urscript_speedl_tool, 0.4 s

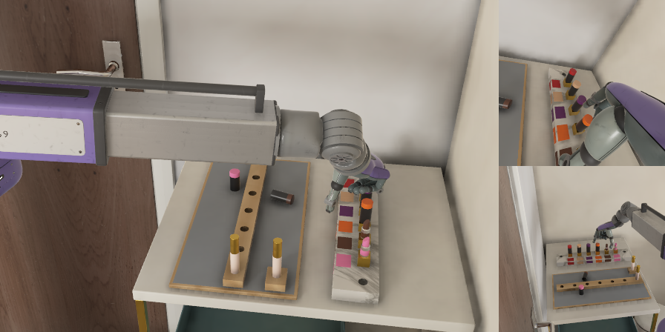R 184 683 939, -13 98 14, 72 0 69, 53, tips 15 -2 122, 15 95 121, 6 36 87, -8 31 78, -18 32 70. Base. Camera 1619, 0 55 83, 100 0 0

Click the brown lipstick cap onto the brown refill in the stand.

speedl(in_tool([0.180, 0.018, 0.121, 0.19, 0.78, -0.42]), a=5)
rq_move(166)
set_thumb([0.000, 0.028, 0.000])
set_index([0.000, -0.023, 0.002])
set_middle([0.000, 0.000, 0.000])
set_ring([0.000, 0.000, 0.000])
set_little([0.000, 0.000, 0.000])
set_base([0.000, 0.000, 0.000])
